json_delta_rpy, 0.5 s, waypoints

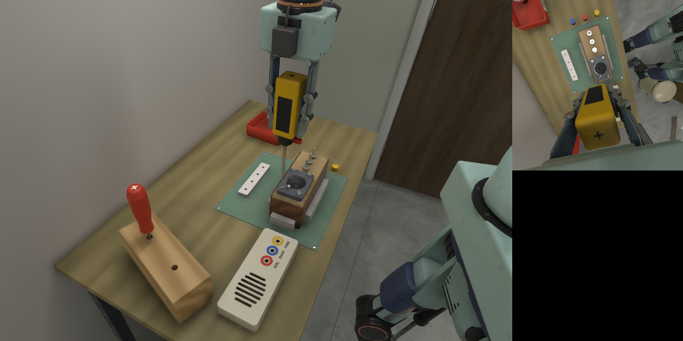R 385 -123 244, 0 0 -100, -95 30 0, 41. Camera 345 359 525, 15 -76 -64, -98 -21 2

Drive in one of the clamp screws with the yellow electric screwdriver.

{"arm": {"position": {"x": -0.7, "y": -1.1, "z": -9.5}, "rotation": {"roll": 0.0, "pitch": -0.1, "yaw": 2.6}, "grip": 0.20}}
